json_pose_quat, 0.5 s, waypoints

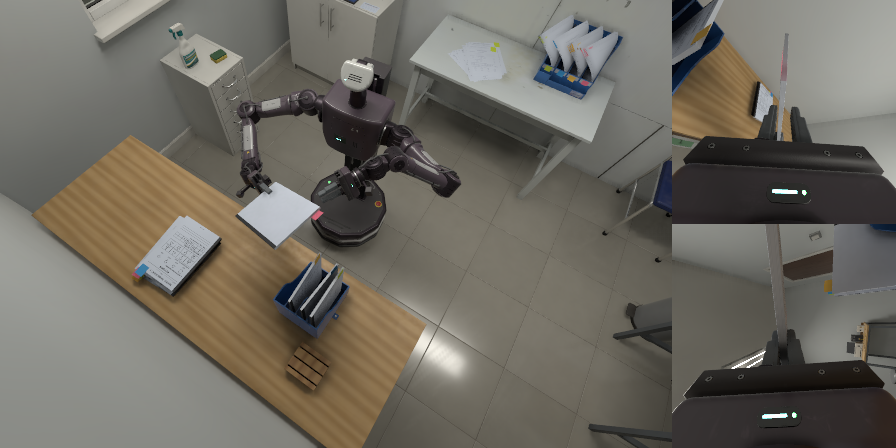R 584 -120 1106, 37 81 46, 8 46 -88, 9. L 565 105 1227, 77 -58 -25, -7 -47 88, 19. Base. Camera 1116 398 2256, -41 -18 -89, -46 89 3
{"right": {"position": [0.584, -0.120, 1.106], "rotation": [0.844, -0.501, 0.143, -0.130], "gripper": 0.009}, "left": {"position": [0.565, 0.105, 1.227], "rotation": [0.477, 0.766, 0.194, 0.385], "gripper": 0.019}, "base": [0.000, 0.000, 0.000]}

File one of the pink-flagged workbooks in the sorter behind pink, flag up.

{"right": {"position": [0.584, -0.121, 1.106], "rotation": [0.849, -0.494, 0.139, -0.129], "gripper": 0.000}, "left": {"position": [0.565, 0.104, 1.227]}}
